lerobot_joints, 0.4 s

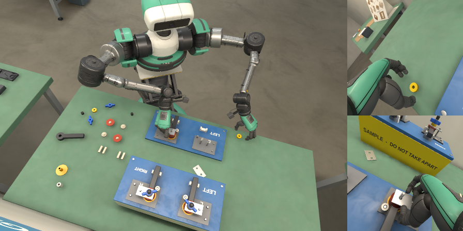R joints 128 36 -122 126 -121 76 -47, 487 -86 58, 15 19 -97, 84 -55 2, 19, tips 15 23 107, 17 69 108, 6 45 63, -10 43 56, -22 42 51. L joints 120 56 -120 101 61 -64 81, 601 294 46, 1 -1 -100, -90 -44 0, 57, tips 15 -11 124, 24 -83 125, 6 -83 125, -10 -40 66, -22 -40 59. Torso joints 203. Base. Camera 920 -288 990, -47 23 -85, 32 95 8
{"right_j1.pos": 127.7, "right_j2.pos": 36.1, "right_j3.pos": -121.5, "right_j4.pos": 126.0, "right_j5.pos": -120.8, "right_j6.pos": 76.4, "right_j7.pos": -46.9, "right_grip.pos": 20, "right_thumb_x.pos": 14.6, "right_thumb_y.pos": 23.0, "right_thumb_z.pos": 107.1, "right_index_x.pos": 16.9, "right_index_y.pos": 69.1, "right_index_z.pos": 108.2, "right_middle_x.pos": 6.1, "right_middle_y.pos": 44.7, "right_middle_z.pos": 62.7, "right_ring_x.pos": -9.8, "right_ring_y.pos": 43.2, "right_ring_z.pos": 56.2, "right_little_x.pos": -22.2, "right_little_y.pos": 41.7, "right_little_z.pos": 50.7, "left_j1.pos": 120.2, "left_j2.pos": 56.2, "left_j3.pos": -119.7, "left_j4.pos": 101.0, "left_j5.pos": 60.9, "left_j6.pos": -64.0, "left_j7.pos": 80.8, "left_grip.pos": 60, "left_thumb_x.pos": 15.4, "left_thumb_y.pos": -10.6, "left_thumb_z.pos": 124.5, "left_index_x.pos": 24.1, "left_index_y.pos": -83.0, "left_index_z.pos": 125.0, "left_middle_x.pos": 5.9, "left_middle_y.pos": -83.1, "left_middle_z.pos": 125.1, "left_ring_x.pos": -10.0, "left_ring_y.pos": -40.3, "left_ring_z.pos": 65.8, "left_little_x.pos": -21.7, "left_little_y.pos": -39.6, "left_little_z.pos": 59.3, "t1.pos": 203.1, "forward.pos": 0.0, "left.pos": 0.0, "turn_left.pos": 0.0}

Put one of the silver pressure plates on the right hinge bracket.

{"right_j1.pos": 126.8, "right_j2.pos": 35.8, "right_j3.pos": -122.0, "right_j4.pos": 125.6, "right_j5.pos": -121.8, "right_j6.pos": 76.0, "right_j7.pos": -46.3, "right_grip.pos": 4, "right_thumb_x.pos": 14.7, "right_thumb_y.pos": 32.8, "right_thumb_z.pos": 103.0, "right_index_x.pos": 18.9, "right_index_y.pos": 57.1, "right_index_z.pos": 102.9, "right_middle_x.pos": 6.0, "right_middle_y.pos": 44.8, "right_middle_z.pos": 62.6, "right_ring_x.pos": -9.9, "right_ring_y.pos": 43.3, "right_ring_z.pos": 56.1, "right_little_x.pos": -22.0, "right_little_y.pos": 41.7, "right_little_z.pos": 50.5, "left_j1.pos": 120.2, "left_j2.pos": 56.0, "left_j3.pos": -119.6, "left_j4.pos": 100.7, "left_j5.pos": 61.0, "left_j6.pos": -64.0, "left_j7.pos": 80.7, "left_grip.pos": 60, "left_thumb_x.pos": 15.4, "left_thumb_y.pos": -10.3, "left_thumb_z.pos": 124.5, "left_index_x.pos": 24.1, "left_index_y.pos": -83.2, "left_index_z.pos": 125.0, "left_middle_x.pos": 5.9, "left_middle_y.pos": -83.3, "left_middle_z.pos": 125.1, "left_ring_x.pos": -10.0, "left_ring_y.pos": -40.2, "left_ring_z.pos": 65.4, "left_little_x.pos": -21.3, "left_little_y.pos": -39.5, "left_little_z.pos": 58.6, "t1.pos": 203.1, "forward.pos": -0.1, "left.pos": -0.2, "turn_left.pos": 0.0}
